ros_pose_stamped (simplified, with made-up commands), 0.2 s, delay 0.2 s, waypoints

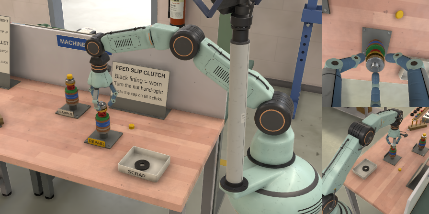R 516 398 167, 0 1 -100, -97 -24 0, 48, tips 0 -32 146, 27 16 146, -28 17 146. Base. Camera -838 962 1000, 73 -46 -50, -52 -85 1
pose: {position: {x: 0.5156, y: 0.3981, z: 0.1670}, orientation: {x: -0.786, y: 0.618, z: 0.002, w: 0.004}}
gripper: {position: 0.0481}
thumb: {thumb_x: 0.0000, thumb_y: -0.0321, thumb_z: 0.1464}
index: {index_x: 0.0274, index_y: 0.0163, index_z: 0.1461}
middle: {middle_x: -0.0277, middle_y: 0.0165, middle_z: 0.1462}
base: {forward: 0.0000, left: 0.0000, turn_left: 0.000}

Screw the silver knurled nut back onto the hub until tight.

pose: {position: {x: 0.5152, y: 0.3980, z: 0.1669}, orientation: {x: -0.798, y: 0.602, z: 0.002, w: 0.004}}
gripper: {position: 0.0373}
thumb: {thumb_x: 0.0000, thumb_y: -0.0231, thumb_z: 0.1464}
index: {index_x: 0.0209, index_y: 0.0118, index_z: 0.1461}
middle: {middle_x: -0.0212, middle_y: 0.0120, middle_z: 0.1462}
base: {forward: -0.0001, left: 0.0000, turn_left: 0.000}
